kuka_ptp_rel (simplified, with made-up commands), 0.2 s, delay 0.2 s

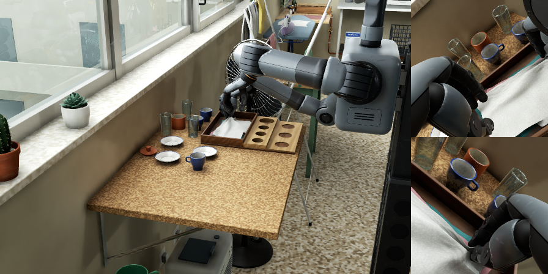R joints 13 18 7 101 22 -78 -3, 592 -351 40, -1 3 -100, 100 8 0, 0, tips 14 38 124, 24 50 125, 6 50 126, -13 48 121. L joints 98 16 -85 75 -113 71 -96, 518 -188 140, -7 -4 -100, -100 5 7, 24, tips 17 -26 123, 25 -67 124, 6 -67 124, -14 -66 121. Torso joints 736. Base. Camera 91 1618 794, 27 -88 -39, -96 -29 0

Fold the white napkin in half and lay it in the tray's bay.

R: PTP_REL {A1 0.25, A2 0.11, A3 0.04, A4 0.60, A5 0.03, A6 -0.81, A7 0.31}
L: GRIP(23.9)
